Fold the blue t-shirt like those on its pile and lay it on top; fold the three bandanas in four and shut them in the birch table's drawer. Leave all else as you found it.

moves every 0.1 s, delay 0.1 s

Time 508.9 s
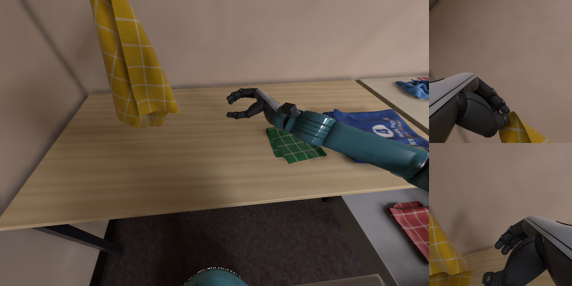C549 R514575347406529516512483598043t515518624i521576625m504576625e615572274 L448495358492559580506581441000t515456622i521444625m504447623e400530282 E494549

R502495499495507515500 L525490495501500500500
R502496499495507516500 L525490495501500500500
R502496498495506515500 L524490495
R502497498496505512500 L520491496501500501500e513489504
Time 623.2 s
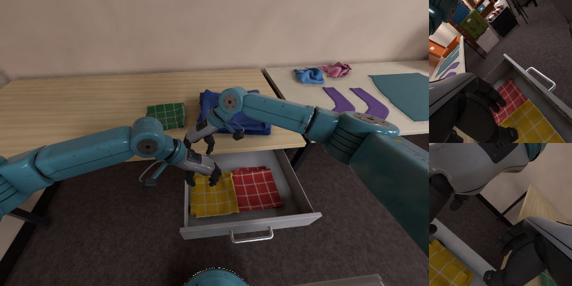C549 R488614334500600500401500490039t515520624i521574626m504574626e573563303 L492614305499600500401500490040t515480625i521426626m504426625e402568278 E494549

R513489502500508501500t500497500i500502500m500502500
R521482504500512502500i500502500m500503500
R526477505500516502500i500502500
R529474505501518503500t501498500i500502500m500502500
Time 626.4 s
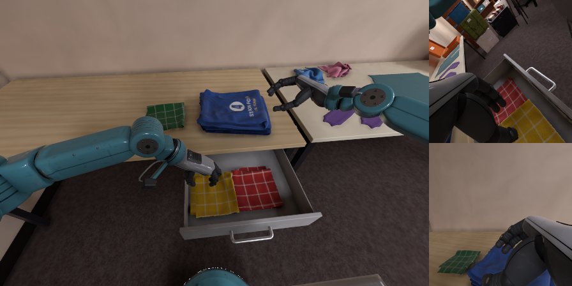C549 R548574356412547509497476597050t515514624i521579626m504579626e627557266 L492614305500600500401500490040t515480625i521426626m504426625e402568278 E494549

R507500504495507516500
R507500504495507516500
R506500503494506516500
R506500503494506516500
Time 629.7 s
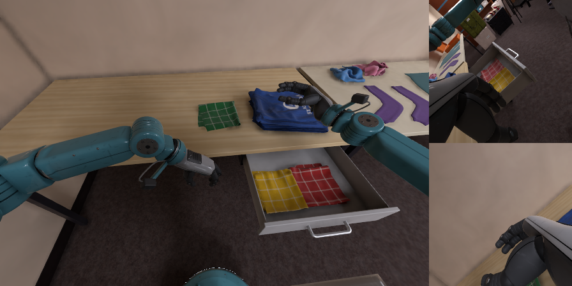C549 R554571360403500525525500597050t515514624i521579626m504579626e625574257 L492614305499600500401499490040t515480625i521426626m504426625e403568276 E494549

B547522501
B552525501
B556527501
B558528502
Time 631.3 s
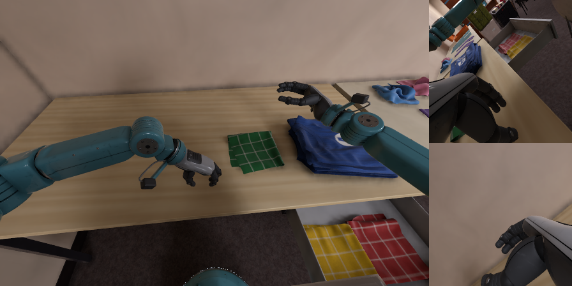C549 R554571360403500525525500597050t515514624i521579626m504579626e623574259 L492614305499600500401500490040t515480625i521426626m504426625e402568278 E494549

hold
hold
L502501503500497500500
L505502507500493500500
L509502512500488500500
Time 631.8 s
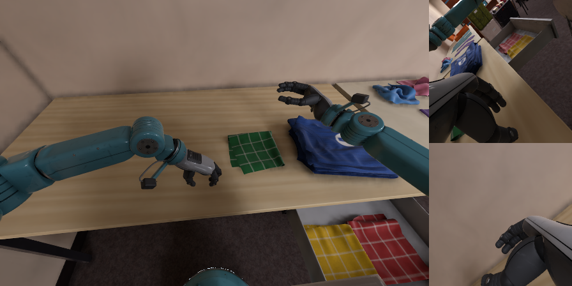C549 R554571360403500525525500597050t515514624i521579626m504579626e623574259 L493614306499600500401499485040t515480625i521426626m504426625e403568278 E494549

L511503515500484499500i500501500m500501500
L512503516501483499500
L512503516501483499500t500499500
L512503516501483500500
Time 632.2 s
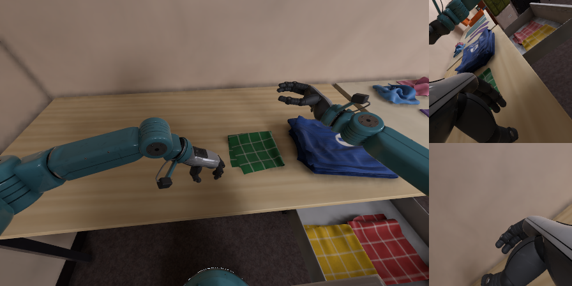C549 R554571360403500525525500597050t515514624i521579626m504579626e623574259 L497615313500600500407500462039t515480625i521427626m504427625e407570280 E494549

L512504516500483500500
L512504516500483500500
L511503517501483499500
L512503516501483499500
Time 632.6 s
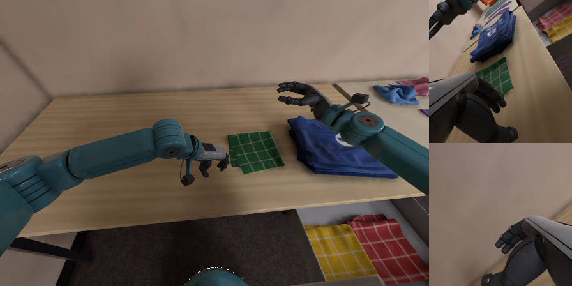C549 R554571360403500525525500597050t515514624i521579626m504579626e623574259 L502617319500600500418500443038t515480625i521427626m504427625e414573282 E494549

L512503516501483500500i500501500m500501500
L512503516501483500500
L511504516501483500500
L511505515500483500500
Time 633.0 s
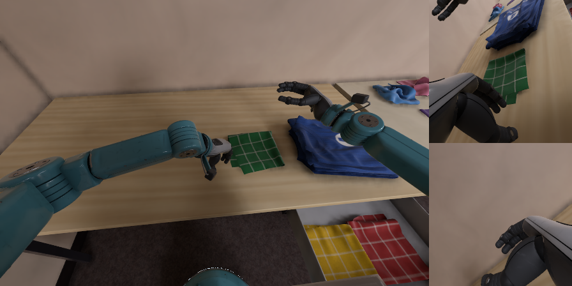C549 R554571360403500525525500597050t515514624i521579626m504579626e623574259 L507618326501600501434501425037t515479625i521428625m504427625e422576283 E494549

L511506514500483500500e521503503
L510508513501483500500
L509509512501483500500
L509510511501483500500
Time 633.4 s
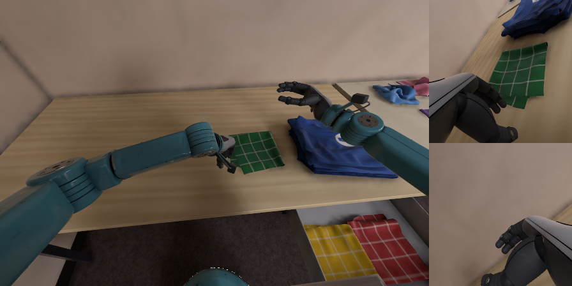C549 R554572360403500525525500597050t515514624i521579626m504579626e623574259 L511622332501600501458501409037t515479625i521428625m504428625e432578284 E494549

L509509511501483500500
L509509511501483500500
L509509511500483500500
L509510511500484500500e525496503
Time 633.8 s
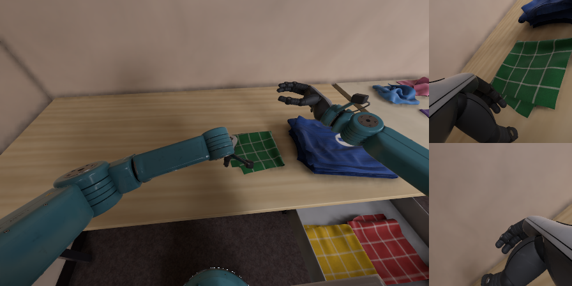C549 R554572360403500525525500597050t515514624i521579626m504579626e623574259 L515625337500600502482502402037t515480625i521428625m504428625e442581284 E494549

L509510511501484500500e525490505
L509509512501483500500e527488504
L509508511500483500500e529489502
L507507509500486500500e525492500
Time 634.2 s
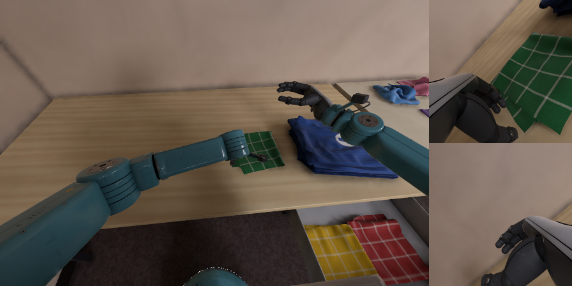C549 R554571360403500525525500597050t515514624i521579626m504579626e623574259 L519629341500600502503502400037t515479625i521428625m504428625e454576285 E494549

L505505507501490500500
L503502504501495500500
hold
hold
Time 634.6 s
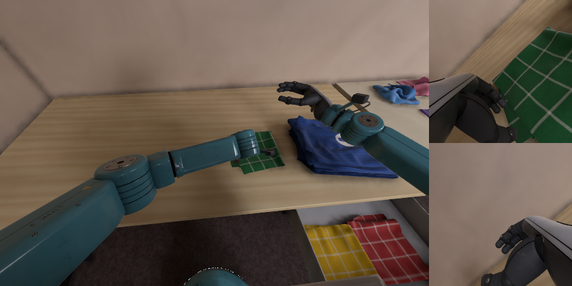C549 R554571360403500525525500597050t515514624i521579626m504579626e623574259 L520631344500600502515502401037t515480625i521428625m504428625e459575285 E494549

hold
L500502499500501500500
L500504499
L500507499500502500500
L501508499500502500500
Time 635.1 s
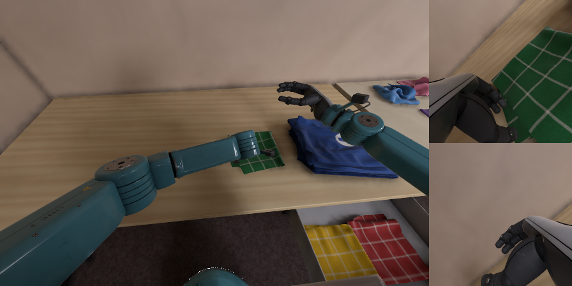C549 R554571360403500525525500597050t515514624i521579626m504579626e623574259 L521632343500600502514502401037t515479625i521428625m504428625e459576284 E494549

L501509498500502500500
L501508498
L500507500
L500505501
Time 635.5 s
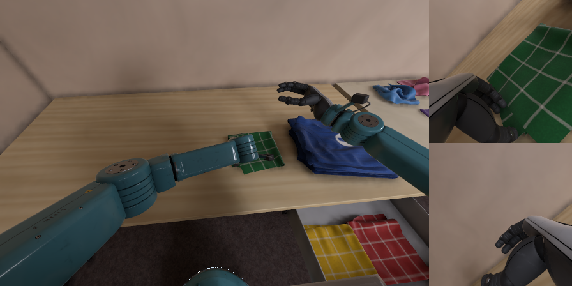C549 R554571360403500525525500597050t515514624i521579626m504579626e623574259 L521635343500600502512502401037t515480625i521428625m504428625e459577283 E494549

L500504500
Lt501499500
Lt501498499
Lt502498499
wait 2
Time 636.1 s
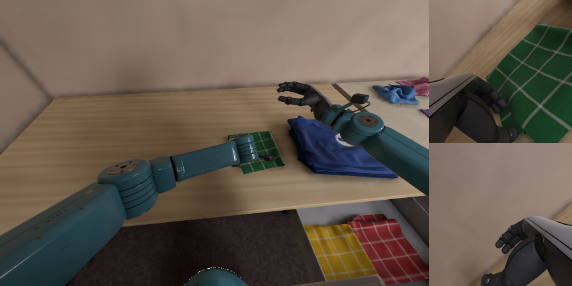C549 R554571360403500525525500597050t515514624i521579626m504579626e623574259 L521635343500600502512502401036t515479624i521428625m504428625e459577283 E494549

Lt501501501i500501500
Lt501495500i500504499m500502499
Lt501489498i500508498m500504498
Lt502484497i500511498m500506499
Lt501485497i500509498m500505499
Lt501488497i500508498m500506499
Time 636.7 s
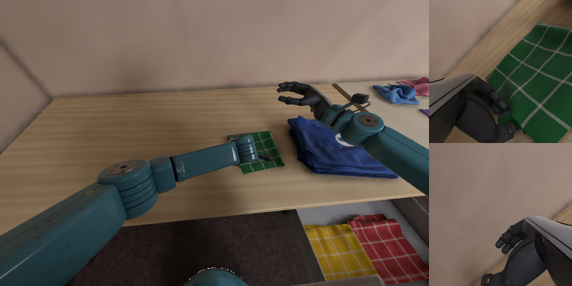C549 R554571360403500525525500597050t515514624i521579626m504579626e623574259 L521636343500600502512502401018t516468622i521437624m504432624e459577283 E494549

Lt500494499i500505499
Lt500501501i500501501m500503501
Lt499504502
Lt499505502i500498501
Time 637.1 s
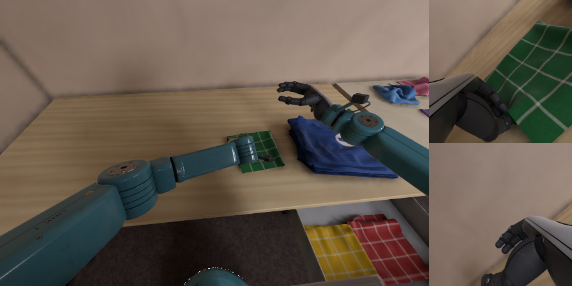C549 R554571360403500525525500597050t515514624i521579626m504579626e623574259 L521636343500600502512502401007t516461621i521442623m504437624e459577283 E494549

Li500499501m500501501
Lt500504501i500498501
Lt500500501i500501500m500502500
Lt500497500i500503500m500502500
Lt501493498i500505499m500504499
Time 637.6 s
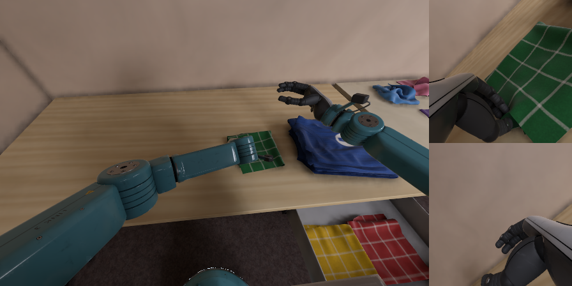C549 R554571360403500525525500597050t515514624i521579626m504579626e623574259 L521636343500600502512502401008t515464623i521442624m504439624e459577283 E494549

Lt501488496i500508497m500505498
Lt502486494i499510496m500506498
hold
Lt502485494i499511496m500504499
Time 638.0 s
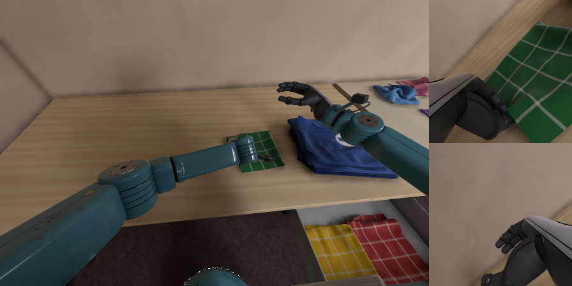C549 R554571360403500525525500597050t515514624i521579626m504579626e623574259 L521636343500600502512502401000t516459621i520445623m504444623e459577283 E494549

Lt502484493i500512495m500504498
Lt502483493i500513495m500505499
Lt502482493
Li499514495
Lt502481492i499515494m500505498
Lm501506498
Lt502480491
Li498516493
